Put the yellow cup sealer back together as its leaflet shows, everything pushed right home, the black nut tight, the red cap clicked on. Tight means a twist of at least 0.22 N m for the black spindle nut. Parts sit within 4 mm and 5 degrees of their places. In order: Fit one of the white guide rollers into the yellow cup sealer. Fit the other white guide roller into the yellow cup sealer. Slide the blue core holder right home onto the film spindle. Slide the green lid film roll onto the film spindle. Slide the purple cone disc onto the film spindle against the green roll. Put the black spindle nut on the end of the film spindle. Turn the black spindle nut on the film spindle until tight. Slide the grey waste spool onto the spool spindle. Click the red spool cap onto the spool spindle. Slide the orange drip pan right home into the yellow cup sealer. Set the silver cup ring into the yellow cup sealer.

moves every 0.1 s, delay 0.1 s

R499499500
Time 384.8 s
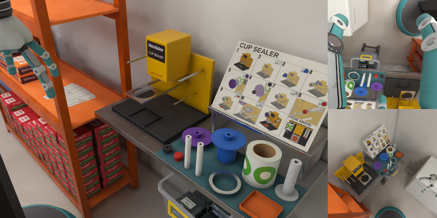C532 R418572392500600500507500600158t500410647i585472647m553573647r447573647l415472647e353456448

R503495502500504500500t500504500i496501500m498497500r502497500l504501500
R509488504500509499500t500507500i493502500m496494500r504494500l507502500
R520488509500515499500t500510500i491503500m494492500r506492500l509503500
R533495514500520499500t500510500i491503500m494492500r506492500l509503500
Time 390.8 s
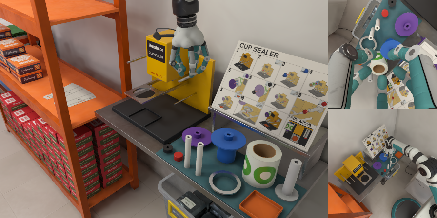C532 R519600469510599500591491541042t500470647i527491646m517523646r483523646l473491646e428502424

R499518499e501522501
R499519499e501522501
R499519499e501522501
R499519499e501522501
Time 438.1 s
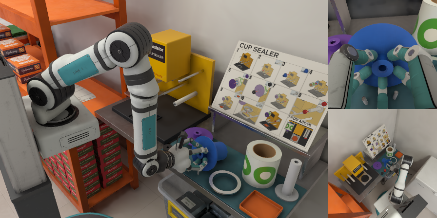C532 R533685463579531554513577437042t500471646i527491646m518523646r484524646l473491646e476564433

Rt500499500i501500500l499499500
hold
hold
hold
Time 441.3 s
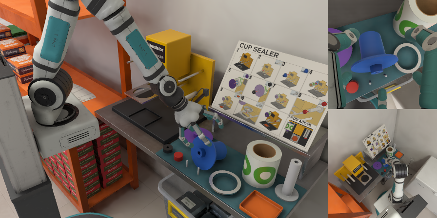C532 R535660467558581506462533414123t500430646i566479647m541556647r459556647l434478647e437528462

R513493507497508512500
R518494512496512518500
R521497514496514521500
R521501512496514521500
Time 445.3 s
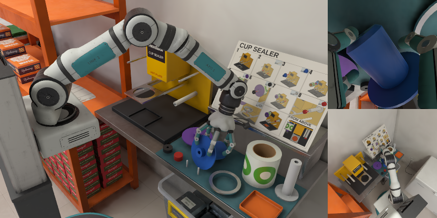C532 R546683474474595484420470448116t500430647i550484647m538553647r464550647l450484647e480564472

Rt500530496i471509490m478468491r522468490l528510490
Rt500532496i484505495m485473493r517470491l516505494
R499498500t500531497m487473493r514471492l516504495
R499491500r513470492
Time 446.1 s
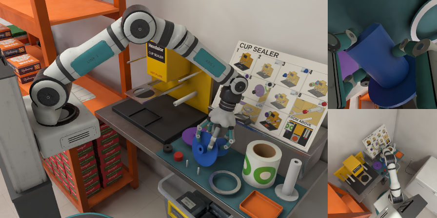C532 R546677474474595484420470448103t500432647i537488644m530546646r470546647l464488644e478561471

Ri483503494m490471493r511468491l516503494
hold
Rm491471493r510469491
hold
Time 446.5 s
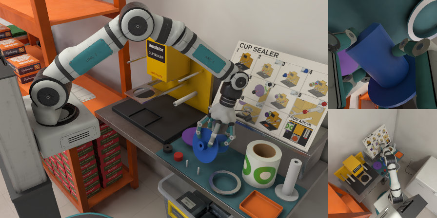C532 R546674474474595484420470448103t500431647i537488644m530545646r470545647l464488644e477560471

Rm492472493r509469492l517504494
hold
Rm493472494r508469492
hold
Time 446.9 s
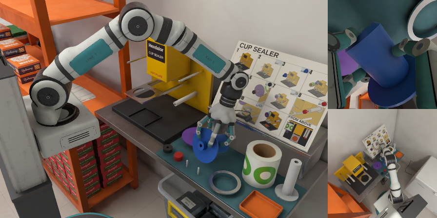C532 R546674474474595484420470448103t500431647i537487644m530545646r469545647l464487644e477560471

Rm494472494r507469492
hold
R497490501500498499500m495472493r506469492l518505493
R494479503502494498500
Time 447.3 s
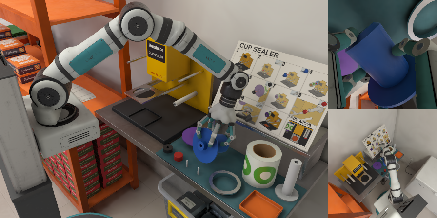C532 R546674474474595484420470448103t500430647i537487644m530545647r469545647l464487644e477560471

R486469509503490498500m496472494
R478465515504486499500
R474466519504483500500m497472494r504469492
R471471521504483501500
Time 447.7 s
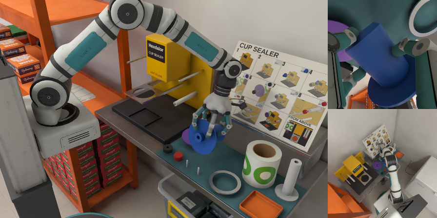C532 R541663478479597485428474436103t500430647i537487644m531545647r469545647l464487644e468549472

R470475521504482501500
R470478520504482501500
R470480520504483501500m499472494r503468492l519505493
R471482519504482501500
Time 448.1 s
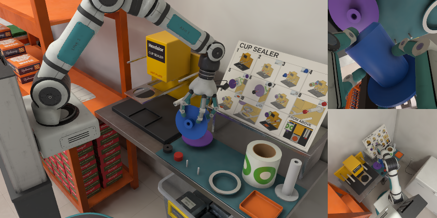C532 R528652487483597485448478417103t500430647i537487644m531545647r469545647l464487644e455538474

R471484519503482502500
R471486519503483502500m500472494r501468492
R472487518503483501500
R473488517503482501500
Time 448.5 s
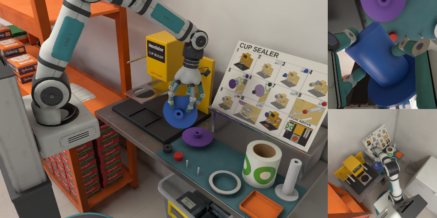C532 R516645496485598485473482405103t500430647i537487644m531544647r469544647l464487644e443532474

R474489517503482501500
R474490516503482501500i482504493m501472494l519505492
R474490516503482501500
R475491516503482501500m502472494r500469492
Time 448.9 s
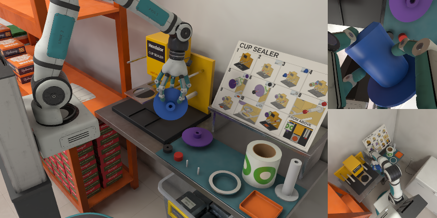C532 R504641504488598486501486401103t500430647i537487644m531544647r469544647l464487644e432527474

R476492515503483501500
R476492515503483501500
R476493515503482501500
R476494514503482501500i481503493m503472494r500470493l520505492
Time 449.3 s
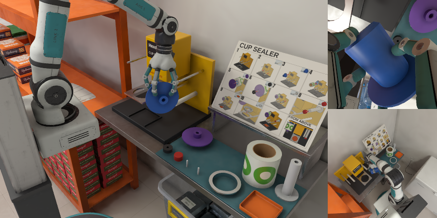C532 R493638511491599487528490405103t500430646i537486644m532544647r469544647l464487644e424525472

R477494514503482501500
R478494513503482501500
R478494513503482500500
R478495514502482500500
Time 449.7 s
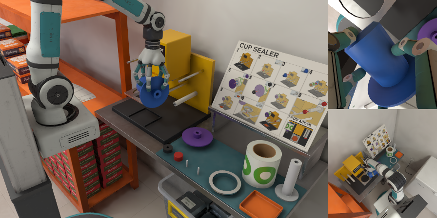C532 R483636518494599489554494416103t500430646i537486644m532544647r469544647l464487644e417523470

R479496514502482501500
R479496513502482501500m502474495l520504492
R479496513502482501500
R480496513502482501500
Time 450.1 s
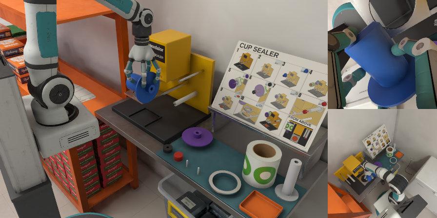C532 R473634525496599490575496434103t500430646i537486644m532544647r469544647l464487644e413523468

R480497513502483501500i480502493r500471494l521503492
R480497513502483501500
R480497513502482501500
R481497513502482501500
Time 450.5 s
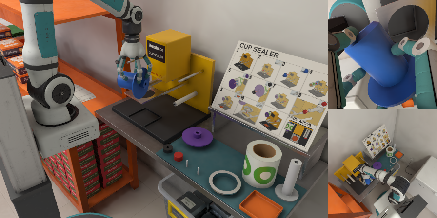C532 R464634531498600492590498457103t500429646i537486644m532544647r469544647l464486644e410522466

R481498513502482501500
R481498514502482501500
R481498514502482501500
R482499514501482501500m503475495r499472494l521502492
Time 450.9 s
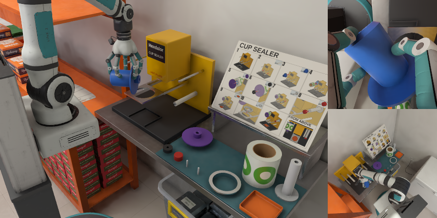C532 R456633538499600494599500484103t500429646i537486644m532543647r469544647l464486644e409522466

R482499514501482501500
R482499515501482501500
R482499516502482501500
R483499516502482501500
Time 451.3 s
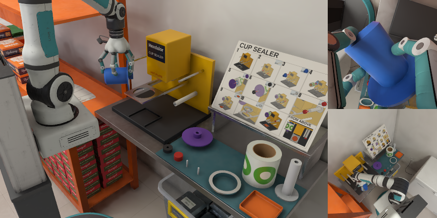C532 R447633545500600495599501512103t500429646i537486644m532543647r469544647l464486644e409522467

R484500516501482501500
R484501518501482501500i479501492m503476495r499473494l522501491
R485501520501482501500
R487500521501482501500
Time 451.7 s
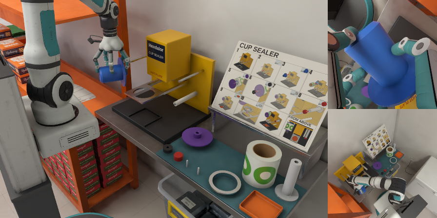C532 R440634553500600496592501539103t500429646i537486644m532543647r469544647l464486644e409523471

R492501524502482501500
R497501526502483501500
R505501524502487501500
R511500520502491500500
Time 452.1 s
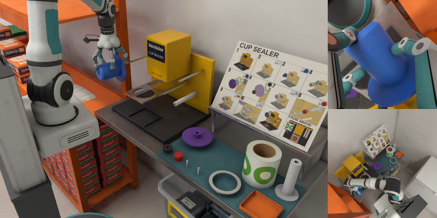C532 R436635564500600498578502563103t500429646i537486644m532543647r469544647l464486644e411524479

R510499511501495500500
R504498503
R500498499501500500500i478500492m503477496r499474495l523500491
hold
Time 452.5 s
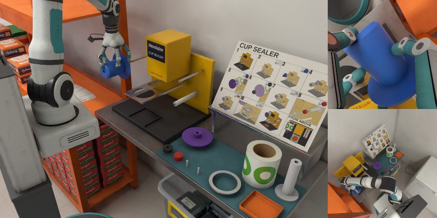C532 R440635570499600499572501570103t500429646i537486644m532543647r469544647l464486644e413526484

hold
hold
hold
R500498498
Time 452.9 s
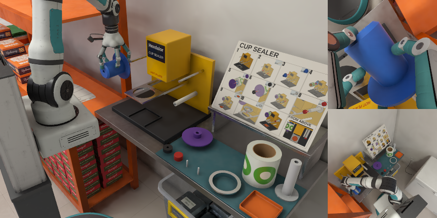C532 R439635570499600500572501570103t500429646i537486644m532543647r469544647l464486644e413526484

hold
hold
hold
R504498502
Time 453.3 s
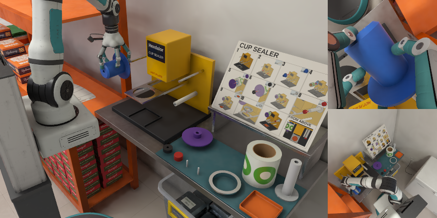C532 R439635570500600500572501570103t500429646i537485644m532543647r469544647l464486644e413526484

R508497506500501499500
R508497506
R506498505501500500500
R506498504
